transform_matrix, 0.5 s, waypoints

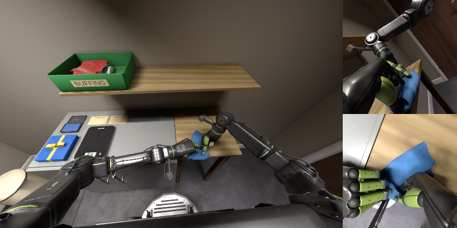R 346 -200 833, -74 35 -58, 62 2 -78, 0, tips 14 44 125, 15 66 125, 7 45 63, -10 43 56, -22 42 51. L 352 -165 840, 16 -66 -74, -15 72 -68, 0, tips 21 -44 80, 17 -48 125, 6 -43 74, -10 -40 66, -22 -38 60. Base. Camera 101 -8 1441, 66 -5 -75, -8 -100 0
right matrix: 0.262 0.624 -0.736 0.346 0.936 0.022 0.352 -0.200 0.236 -0.781 -0.578 0.833; gripper: 0.000; thumb: 0.014 0.044 0.125; index: 0.015 0.066 0.125; middle: 0.007 0.045 0.063; ring: -0.010 0.043 0.056; little: -0.022 0.042 0.051
left matrix: -0.976 -0.154 0.156 0.352 -0.219 0.719 -0.660 -0.165 -0.010 -0.678 -0.735 0.840; gripper: 0.000; thumb: 0.021 -0.044 0.080; index: 0.017 -0.048 0.125; middle: 0.006 -0.043 0.074; ring: -0.010 -0.040 0.066; little: -0.022 -0.038 0.060
base: 0.000 0.000 0.000

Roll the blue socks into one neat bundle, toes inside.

right matrix: 0.262 0.623 -0.737 0.346 0.936 0.022 0.352 -0.200 0.236 -0.782 -0.577 0.833; thumb: 0.016 0.058 0.120; index: 0.017 0.054 0.122; ring: -0.011 0.042 0.056
left matrix: -0.976 -0.155 0.156 0.352 -0.219 0.719 -0.659 -0.165 -0.011 -0.677 -0.736 0.835; thumb: 0.021 -0.045 0.081; middle: 0.006 -0.044 0.074
